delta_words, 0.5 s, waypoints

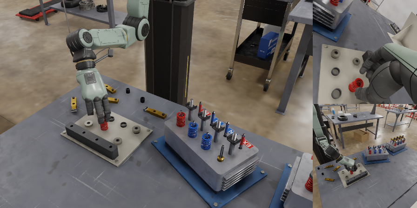R -197 627 761, 2 100 -4, 35 -4 -94, 35, tips 19 29 149, 31 83 150, 8 83 150, -13 48 79. Base. Camera 703, 0 61 79, 100 1 0

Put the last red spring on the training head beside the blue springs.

R right 1 down 25 tipaway 0 open 1t500500500i500500500r500500500 B500500500
